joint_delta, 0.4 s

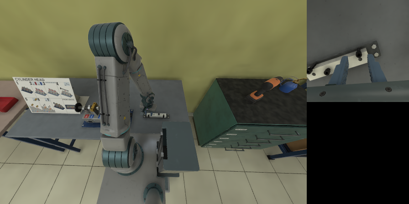R joints 91 30 -17 140 37 14 -36, -30 -312 70, 0 0 -100, 96 -27 0, 34. Torso joints 604. Base. Head -89 54. Camera -75 77 766, 1 -58 -81, -100 -2 0

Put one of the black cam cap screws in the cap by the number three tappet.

R531524540499521469483500 B500500500 E500500
